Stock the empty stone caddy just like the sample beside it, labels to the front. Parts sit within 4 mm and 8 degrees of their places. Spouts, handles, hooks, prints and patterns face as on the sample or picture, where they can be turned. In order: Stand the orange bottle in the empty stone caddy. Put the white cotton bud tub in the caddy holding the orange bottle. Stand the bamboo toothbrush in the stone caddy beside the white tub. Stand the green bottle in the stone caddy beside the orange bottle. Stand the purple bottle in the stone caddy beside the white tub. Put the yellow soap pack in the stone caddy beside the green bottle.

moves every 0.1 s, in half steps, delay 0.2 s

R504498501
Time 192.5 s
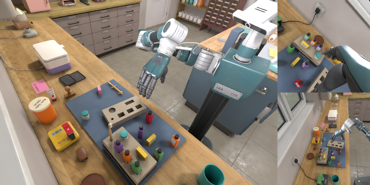C544 R522602363500600500439500421096t515488623i521606624m504606625r487607622l472604602e517594451

hold
Ri501500500r500489501l500498501
Ri502500500m501500500r500458494l502476507
R503500499m502500500r502437467l506446496
Rm502500500r503452448l507440467
Ri501500500l505464455
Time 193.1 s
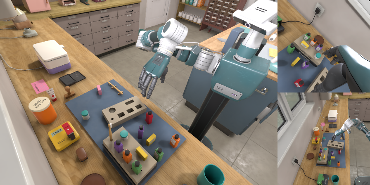C544 R522602363500600500439500421096t515488623i523605624m505606625r488560612l475574609e517594451

Rr501497481l501491466
Rl500501485
Rr500500498l500501496
R504496501r500501496l500501498
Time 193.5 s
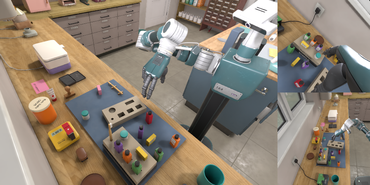C544 R522602363500600500439500421096t515488623i524605624m506606625r490539570l479538562e517594451

R504488501e500492504
R504476500r500500498e500480504
R504466500e500468504
R504458500e500462504
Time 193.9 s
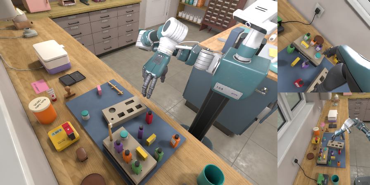C544 R522598363500600499439500421096t515488623i524605624m506606625r490540566l478539560e517592451

R502450501e500458500
R502446501e501456498
R504452500e500460500
R504462500e500464504
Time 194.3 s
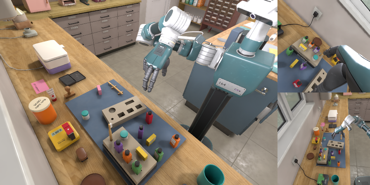C544 R522589363500600499439500421096t515488623i524605624m506606625r490540566l478539560e517583450

R504462501e500464504
R504460501e500462504
R504456501e500460504
R504456500e500460504
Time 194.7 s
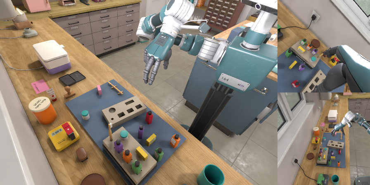C544 R522580363500600500439500421096t515488623i524605624m506606625r490540566l478539560e517575450

R504458500e501462503
R504466500e500468504
R504466501e500468504
R502460501e500464504
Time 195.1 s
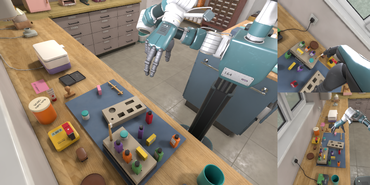C544 R522573363500600500439500421096t515488623i524605624m506606625r490540566l478539560e517566450

R504458501e500464504
R504460500e499466502
R504460500e500464504
R504464500e500466504
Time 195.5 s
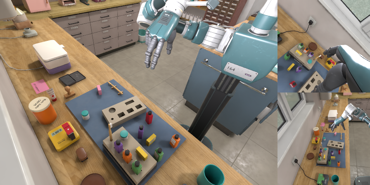C544 R522565363500600499439500421096t515488623i524605624m506606625r490540566l478539560e517559450

R504466501e500468504
R504462501e500466504
R504460501e500464504
R504460500e500462504
